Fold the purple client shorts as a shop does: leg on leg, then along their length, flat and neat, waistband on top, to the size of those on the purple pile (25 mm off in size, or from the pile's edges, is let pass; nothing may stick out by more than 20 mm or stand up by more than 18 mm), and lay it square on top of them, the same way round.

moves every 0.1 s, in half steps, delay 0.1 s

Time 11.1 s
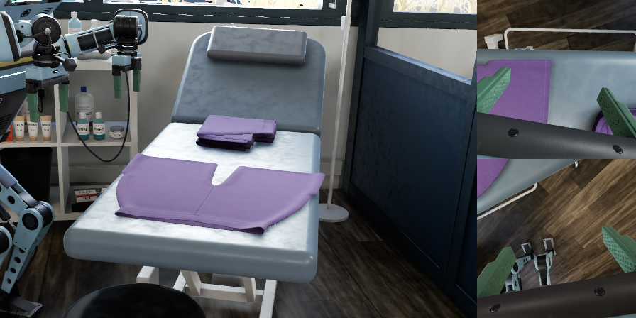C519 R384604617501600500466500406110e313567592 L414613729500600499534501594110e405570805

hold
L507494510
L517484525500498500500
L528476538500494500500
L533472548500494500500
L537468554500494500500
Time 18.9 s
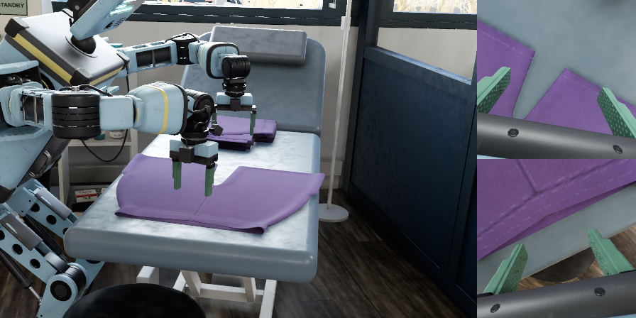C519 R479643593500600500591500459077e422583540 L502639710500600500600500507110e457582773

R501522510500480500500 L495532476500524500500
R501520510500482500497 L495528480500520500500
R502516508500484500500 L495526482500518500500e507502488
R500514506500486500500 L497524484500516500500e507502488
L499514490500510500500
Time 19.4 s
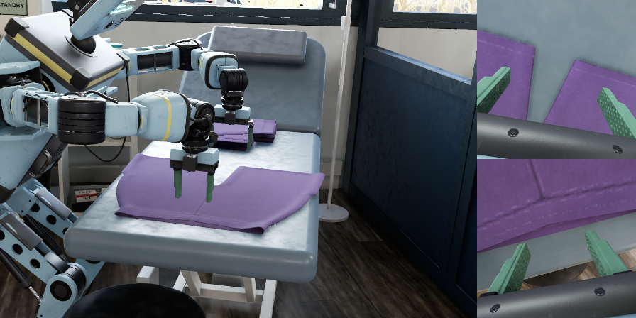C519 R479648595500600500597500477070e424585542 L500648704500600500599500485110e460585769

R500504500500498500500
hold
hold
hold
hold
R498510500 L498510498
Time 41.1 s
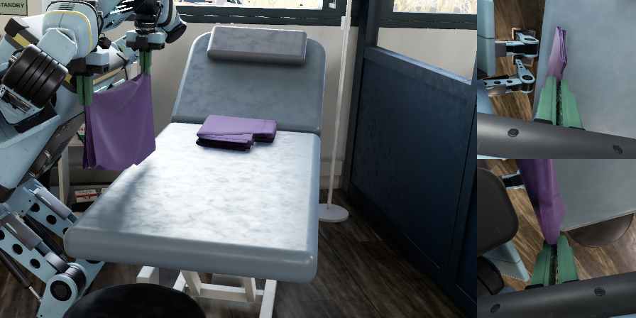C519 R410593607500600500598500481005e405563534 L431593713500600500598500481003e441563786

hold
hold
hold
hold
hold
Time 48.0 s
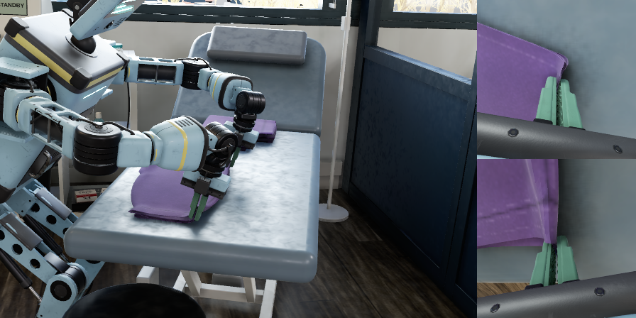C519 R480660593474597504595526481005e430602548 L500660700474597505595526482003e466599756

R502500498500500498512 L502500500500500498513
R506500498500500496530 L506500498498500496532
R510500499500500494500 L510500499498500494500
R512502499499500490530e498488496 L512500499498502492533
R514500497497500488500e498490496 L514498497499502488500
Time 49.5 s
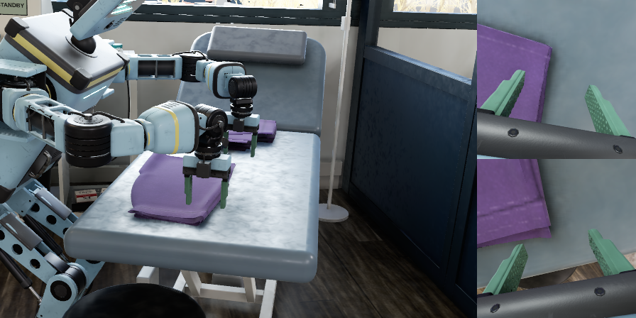C519 R487649592501600500598500481078e427597544 L507649698500600500598500481077e464594762

R480446503 L482444503
R486468503 L488466503
hold
hold
hold
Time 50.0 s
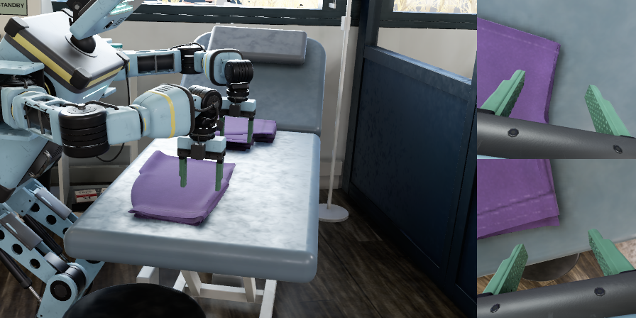C519 R483640593500600500598500481078e425591542 L504639699500600500598500481077e463588764

R493500512500508500500 L498502494500506500500
R487502523500514500500 L497504488500514500500
R484504531500518500500 L495504484500518500500
R482506535500520500500 L495504480500520500500
R478506539500522500500 L493504478500524500500
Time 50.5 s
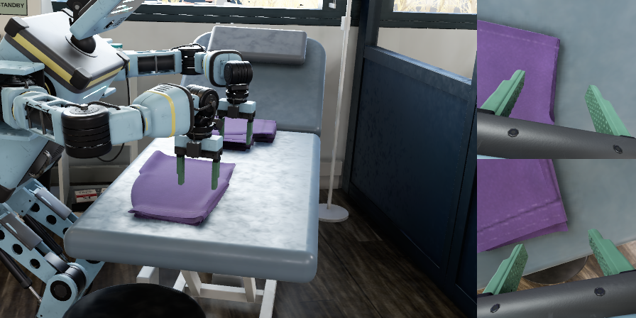C519 R481640598500600500595500470078e426592543 L504640696500600500596500470077e464589763

R476506541500524500500 L493506478500526500500
R476504543500528500500 L493506478500526500500
R475506547500530500500 L491506475500528500500
R473506551500530500500e519496521 L491506473500530500500
R471508552500530500500e519496521 L492506471500532500500
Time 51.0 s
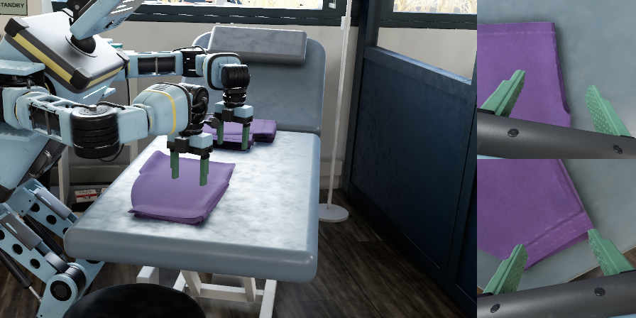C519 R475642609501600500586499449078e430593546 L502641690500600500587500450077e466590758

R469506554500532500500e521500523 L492508469500532502500
R469508556502534502500e523504527 L492508469500534502500
R469506558502536500500 L492508469498534500500
R467508558500536500500 L492506469498534500500
R467508560500536500500 L492508469500536500500e507498474
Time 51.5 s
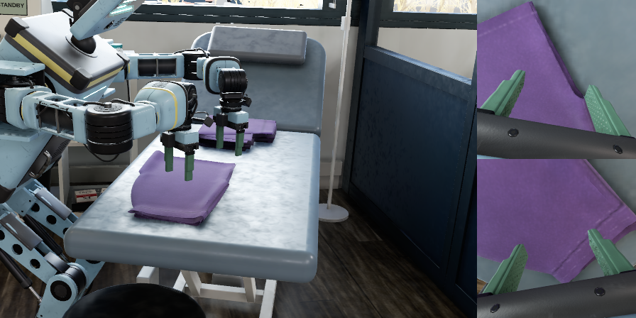C519 R466644625500600500564500423078e436593553 L499644682500600500564500423077e468591752

R467508560500536500500 L492508469500536500500
R467508560500536500500 L490508467500536500500
R467508558500536500500 L490508469500536500500
R467508558502536500500 L492508469500536500500
R469506556502534500500e521500547 L492508469498534500500
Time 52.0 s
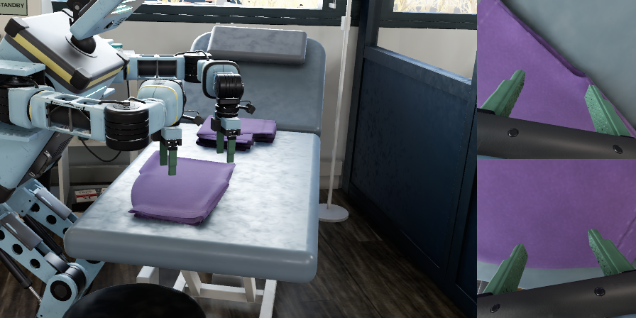C519 R458646640500600499538499407078e443594565 L497646674500600500537501407077e470592745

R471506554500534500500e521498549 L492506469498532500500
R471506554500534500500e519502551 L492506471500532500500
R471508552500532500500e517504549 L491506473500530500500
R473506549502528500500 L493506474500528500500
R476506545502526500500 L493506476500528500500
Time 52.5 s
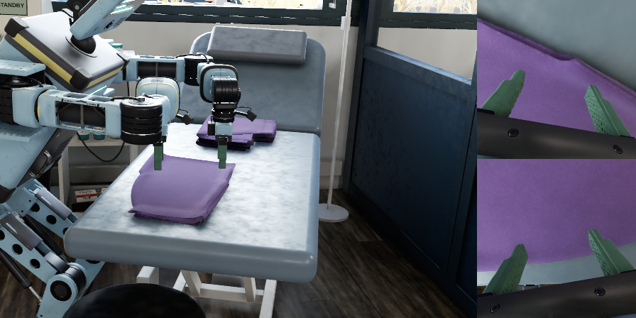C519 R449648657500600499504499400078e449595579 L494648665500600500504500400077e471593739

R478504543500526500500 L493504478500526500500
R478504539500524500500 L493506480500522500500
R480504535500522500500 L495506482500520500500
R482504531500518500500 L495504484498520500500e501496488
R486504527500516500500 L497504486498516500500
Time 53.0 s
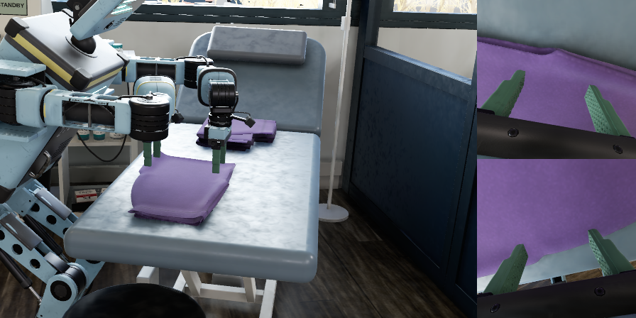C519 R443649668500600500481500402078e451596590 L493649659500600500482500402077e471594733

R491502516 L498502492500510500500
hold
R500500500
hold
hold
hold
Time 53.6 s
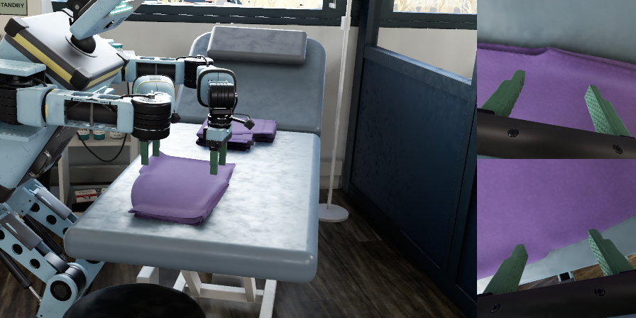C519 R441650670500600500476500403078e452596594 L492649658500600500476500403077e471594732

R504514498 L496514500
R508530498 L494528502
R512540497 L492540504
R514542497 L490542503
R512540499 L490540503
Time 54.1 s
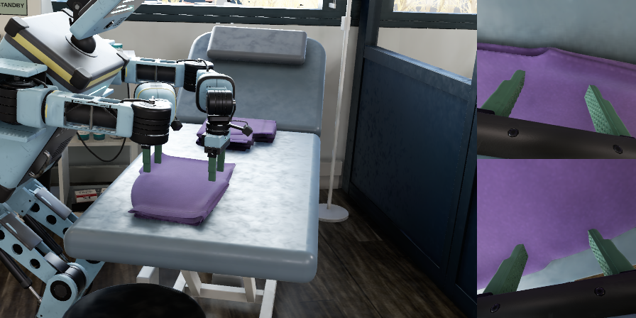C519 R443656670500600500476500403078e452600594 L491656658500600500476500403077e471597732

R510534499 L494534504
R506524498 L496526502
R502518500 L498520500
R500514500 L500514500
R500512500 L500512500
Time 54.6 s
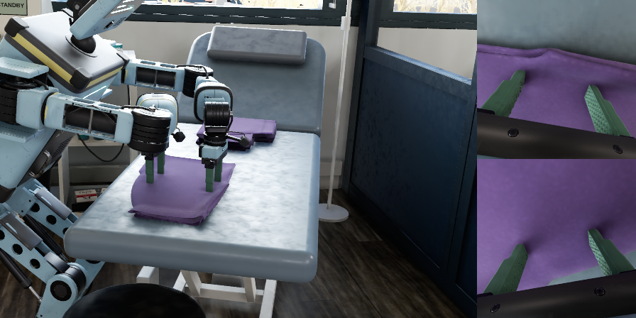C519 R445664670500600500476500403078e451604593 L490663659500600500476500403077e471601733

R500508500
hold
hold
R500508500500500500492 L500510500500500500493
R500510500500500500490 L500510500500500500490
R500510500500500502490e502496502 L500510502500500500492
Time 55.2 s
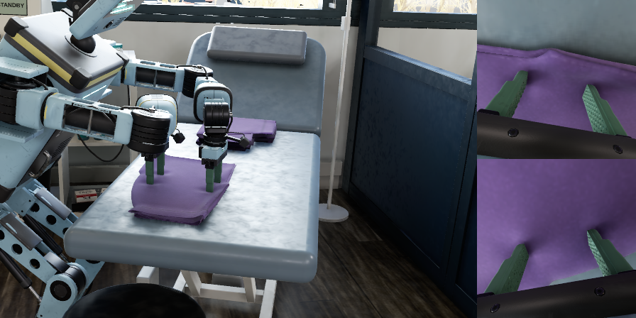C519 R445664670501600500476500403076e451605593 L490664658500600500476500403071e471602733

Re502498502 Le500498498
hold
R500510498500500500490 L500510502502498502495
R500510498500500500490
R498510498500500500495 L500510502500500500492
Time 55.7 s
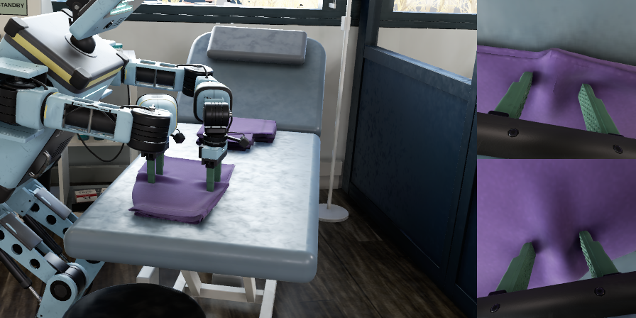C519 R445664670500600500476501403057e451604593 L490664659500600500476500403059e471601733

hold
R500510500498500502493 L500510502502500502494
hold
R500510500500500500493 L502510502500500500493
L502510502500500500500
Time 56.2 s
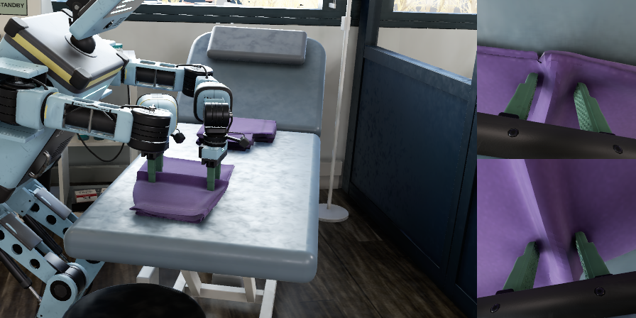C519 R445664670500600500476500403041e451604593 L490664658500600500476500403041e471601733

R500510498500500502494 L500510502502500500493
hold
R500510498500500500492 L500510502500500502492
hold
R498510498498500502494 L502510502500498500493
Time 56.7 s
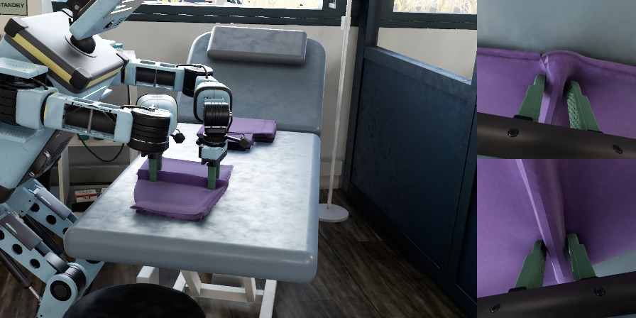C519 R445664670501600501476501403028e451604593 L490664659500600499476499403029e471601733

hold
R500510500500500500493 L500510502502500500492
hold
R498510498500500502492 L502510500502500502491
L502510500500500502491
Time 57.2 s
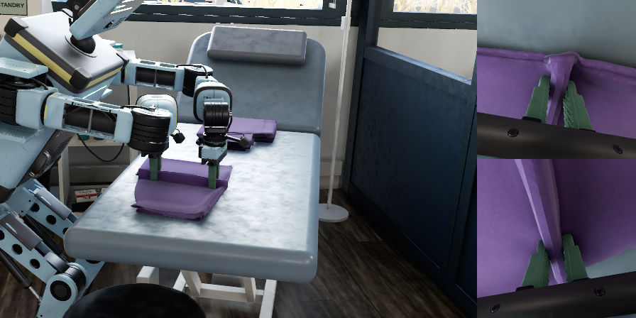C519 R445664670501600500476501403014e451604593 L489664659500600500476500403014e471601733

R500510498498500502493 L502510500500500500500
R500510498498500500493
R498510498500500500494
R498510498500500502494 L502510500500500500490
R500510498500500502494
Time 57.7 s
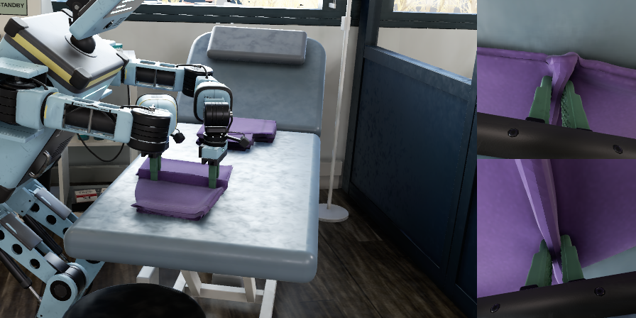C519 R445664670501600500476501403012e451604593 L489663659500600500476500403011e471601733

L502512502500500500496
L502512502502500500495
L502512500502500500494
hold
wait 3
R498502498 L502506502
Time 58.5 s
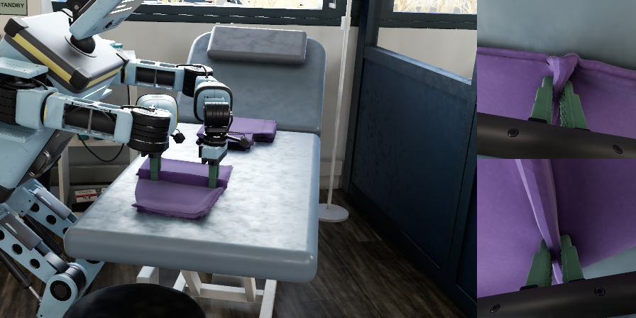C519 R445664670500600501476501403012e451604593 L489663659500600500476500403011e471601733

R498494498 L502498502
R500484500 L502490500
R500474500 L502480500
R500466500 L502468500
R500460500 L502460500
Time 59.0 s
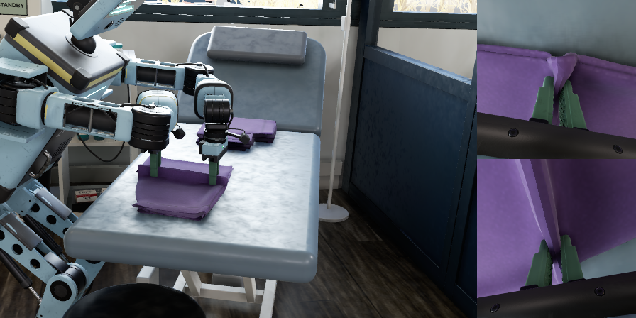C519 R445660670500600500476500403012e451603593 L490660659500600500476500403009e471600733

R498456500 L500454500
R500452500 L500450500
R500448500 L500448500e500468504
R500446500 L502446500e500466500
R498446502 L502446500e500472498
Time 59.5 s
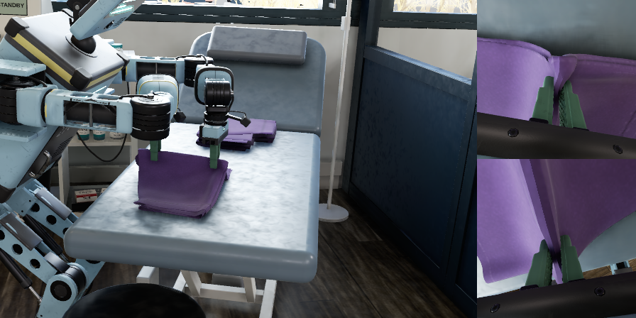C519 R445647670500600500476500403012e452596593 L490647659500600500476500403009e471593733

R500446502e500464504 L500446500e500472498
R500448500 L500446500e498470500
R500450500 L502448498
R500454500 L502456498
R500458500 L502460500
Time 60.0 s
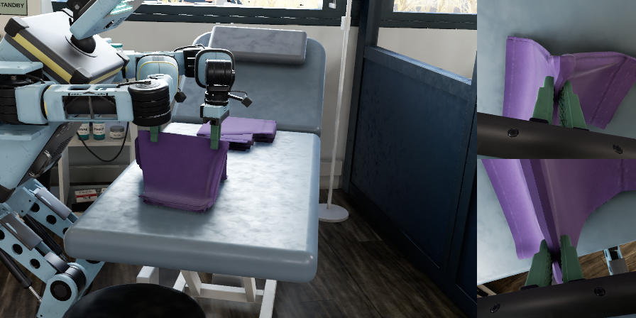C519 R445632670500600500476500403012e452587593 L490632659500600500476500403009e471585733

R500466500 L500466500
R498476500 L500476500
L500488500
R500496500
hold
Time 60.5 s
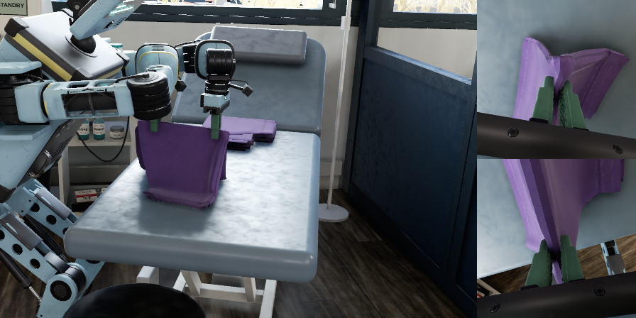C519 R445626670500600500476500403012e451583594 L490626659500600500476500403009e471582732

hold
hold
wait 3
R500490500 L502488500
R500480500 L502478500
R498474500 L500472500500498500500
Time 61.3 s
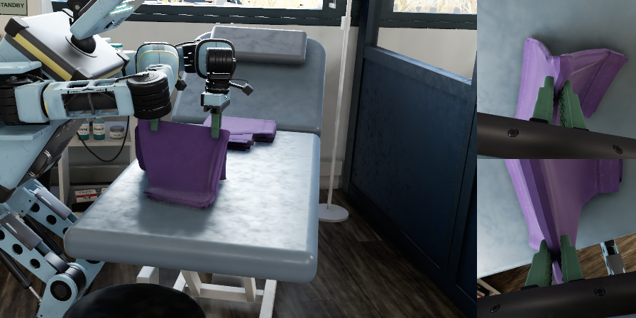C519 R445624670500600500476500403012e451583594 L490624659500600500476500403009e471581732

R498472500498498500500 L502474502
R500470498498496500500e494464498 L504472502500496500500e498494502
R500470496500496500500e490452493 L504470502500496498500e498480502
R500468496500496500500e490464491 L504468502500494498500e498470500
R500466494500494500500e494478496 L504466504500492500500
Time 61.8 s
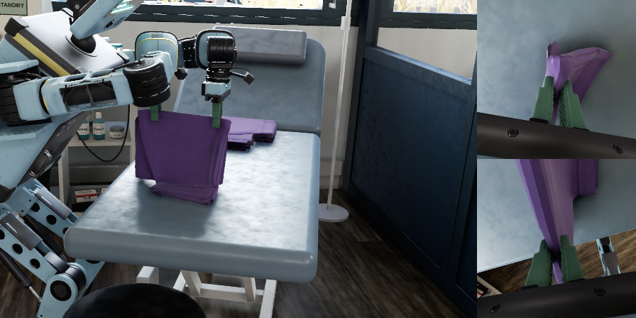C519 R445617669500600500479500402012e450575593 L490617659500600500479500402009e470578732

R502466494500492500500e496486498 L506466506500492500500
R502468492500490500500e494482492 L508466506500492500500
R502468492500490500500e490470491 L508468506500490500500
R503468490500488500500e487462489 L506468508500488500500e494474502
R503470488500486502500e489472489 L507470510500486500500e490464507
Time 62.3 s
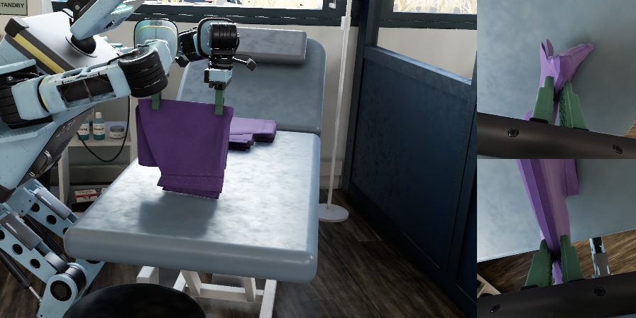C519 R446609667501600500486500401012e448569592 L491608661500600500486500401009e469572732

R505470486500486502500e493484490 L509470511500484498500
R507472484498482500500e495490490 L509472513498480498500
R509472478496476500500e491480489 L511472517496478500500
R513472475496472500500e485470483 L511470521496472500500
R516472471494468500500e487476483 L511472523496468500500
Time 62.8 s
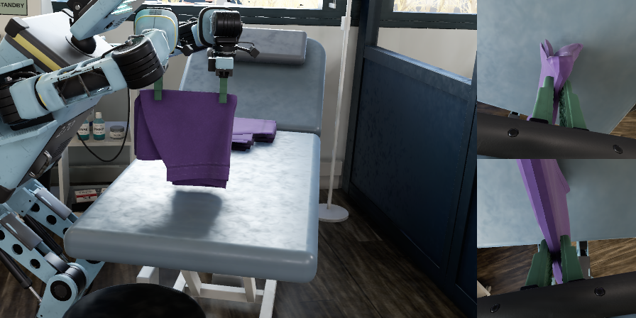C519 R448600662500600498506498400012e446563589 L494600665500600498505498400009e467566734

R518476467492466500500e493490486 L511476523494464498500
R522476465492464500500e491488483 L511478523492462498500
R524482467494464498500e485478481 L509482523494464498500
R524484469494466498500e487484479 L507484522494466498500
R526486471494468498500e495496488 L503488520494468498500
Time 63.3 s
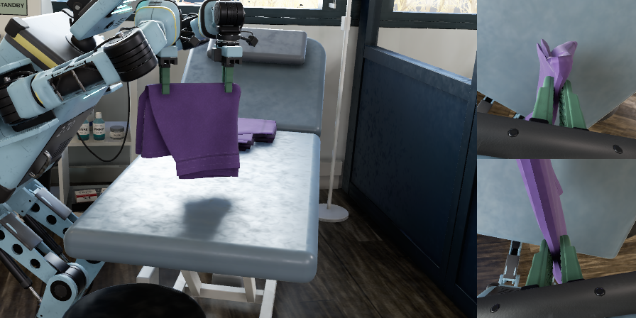C519 R454594654503600493538493408011e442558584 L496594671503600493538492408009e465563741

R528490473494468498500e493494486 L503490520496468498500
R527494475494470498500e489486485 L503492518496470498500
R527492477496470496500e491490485 L501492516496470496500
R529490478496470496500e495498488 L501492516496470496500
R531492478496470496500 L501492514496470496500
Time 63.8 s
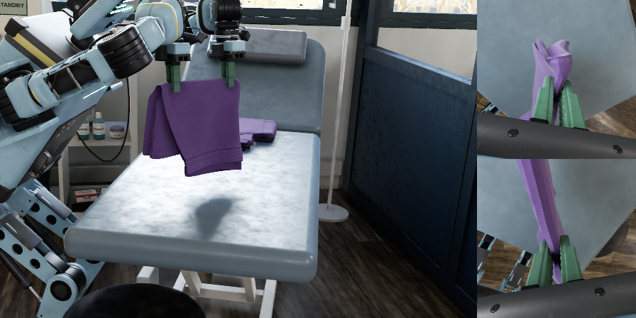C519 R461591647508599490563487423011e440556580 L497591676508599490563487423009e463561747

R531494480496472496500 L499494512496472496500
R531494482496472496500 L499494512498472496500
R531494484496472496500 L499494512498472496500
R531494484496474496500 L497494512498474496500
R531496486496476496500e492492492 L495494510498476496500
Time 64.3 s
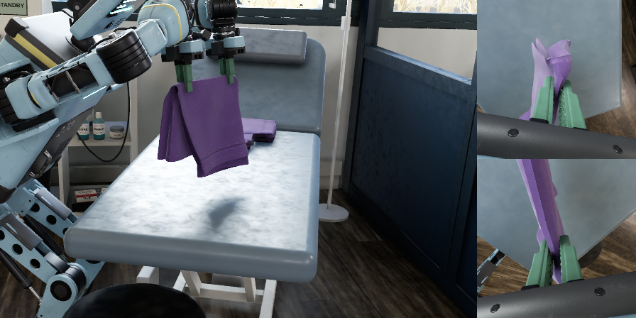C519 R470590641515598490580482443011e440558577 L497590679514598490580482443009e461560752

R529496488498476496500e488482491 L496496508498476496500
R529494490498476496500e491490489 L498496508498476496500
R529496490498478496500 L498496506498478496500
R527498491498480498500 L498498506498480496500
R527498491498480496500 L496496504498480496500
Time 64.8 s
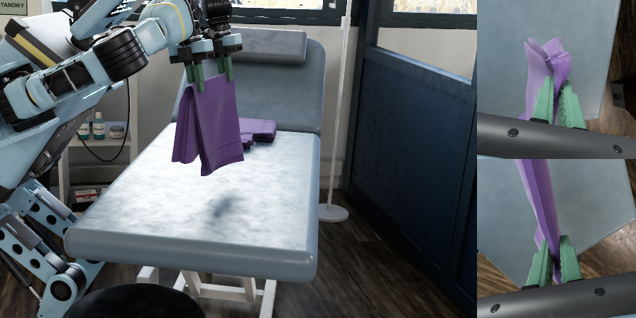C519 R478589638520598492590479462011e438557575 L496589681520598492590479462009e459558754

R524498493498482496500 L496498504498480496500
R522498493498482496500 L496498504500482498500
R522498495498484498500 L498498504500484498500
R520498495500486498500 L498498502500486496500
R518500497500486498500 L498500502500486496500
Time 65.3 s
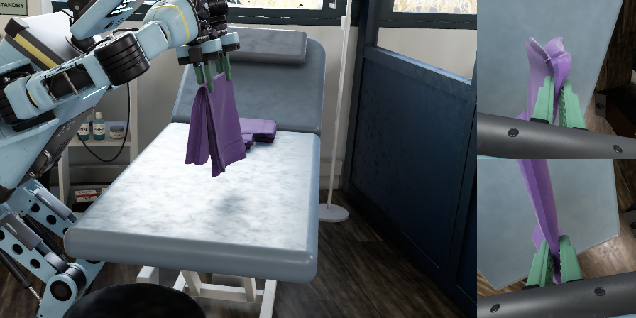C519 R485589637524597494595476479010e439558574 L495588682524597495595476479008e459557755

R516500497500488496500 L496500502500488498500
L498498502500492500500
R502498498500498500500
hold
hold
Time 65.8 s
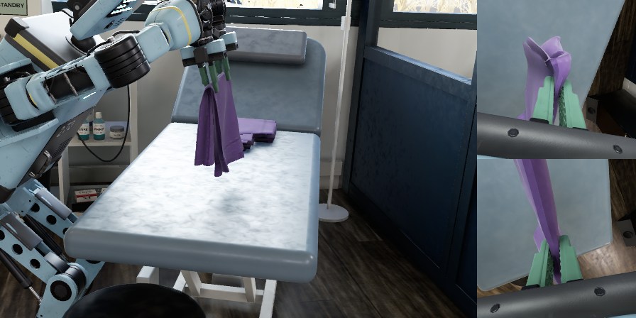C519 R487589636525597496596474485010e439560573 L494588682525597496596475486008e458556755

hold
hold
hold
hold
hold
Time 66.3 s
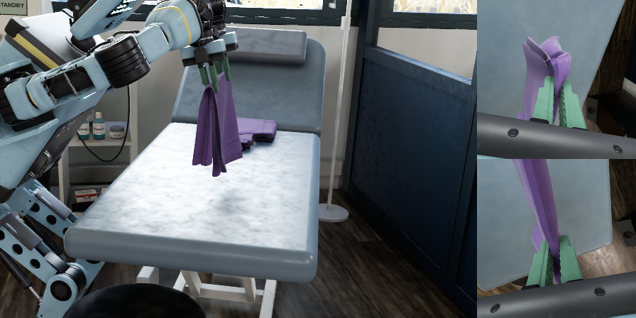C519 R487589636525597496596474485010e439560573 L494588682525597496596475486008e458556755

hold
hold
hold
hold
hold
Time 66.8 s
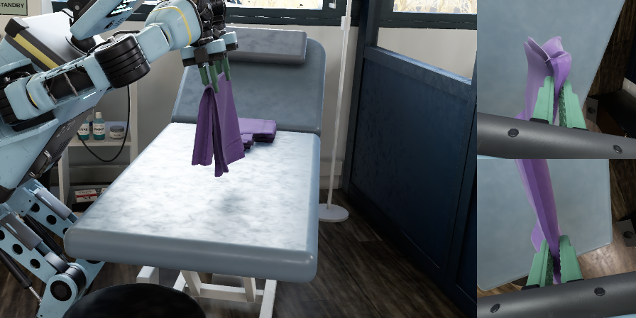C519 R487589636525597496596474485010e439560573 L494588682525597496596475486008e458556755

hold
hold
hold
hold
hold
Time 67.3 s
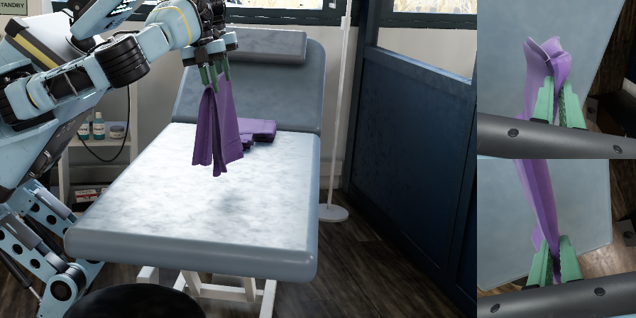C519 R487589636525597496596474485010e439560573 L494588682525597496596475486008e458556755

hold
hold
hold
hold
hold
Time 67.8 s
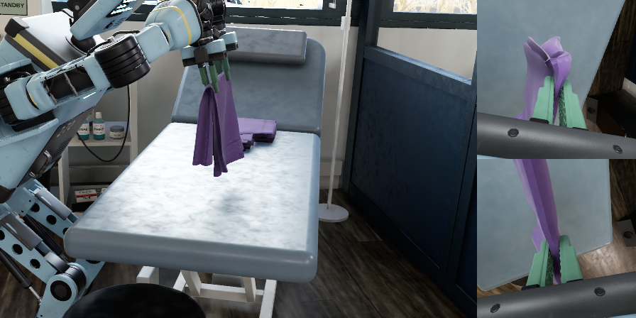C519 R487589636525597496596474485010e439560573 L494588682525597496596475486008e458556755

hold
hold
B499501500
B499502500
B500505500
B500508500
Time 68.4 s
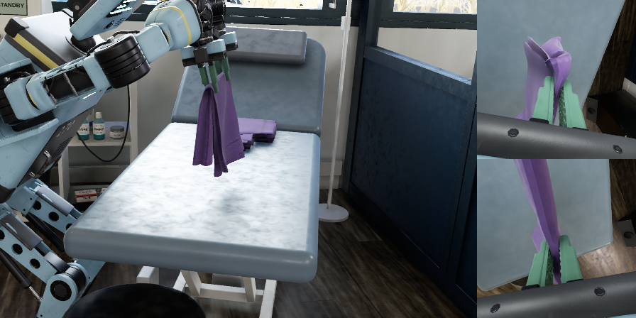C519 R487589637525597497596474485010e439560574 L494588682525597496596475486008e458556755

B500510500
B500512500
B500515501
B500518501
B500520500
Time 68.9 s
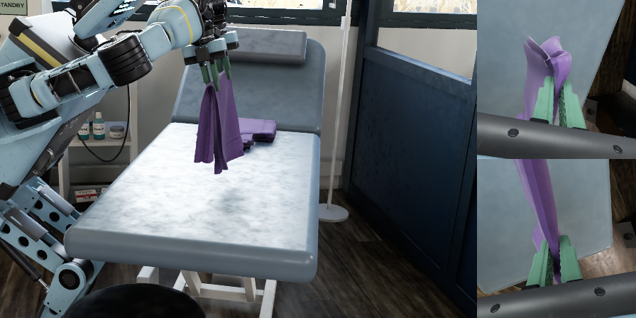C519 R488589642525597497596474485010e440560580 L495588688525597496596475486008e459556761

B500522500
B500524500
B500526501
L500500502 B499528501
B499530500
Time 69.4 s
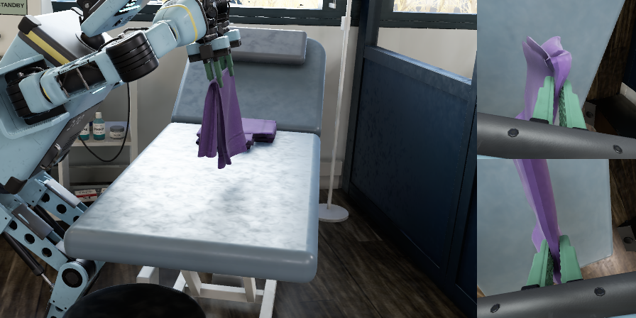C519 R490589655525597497596474485010e442560592 L497588701525597496596475486008e461556773

B500532500
B500533501
B500534501
B500536501
B499537500
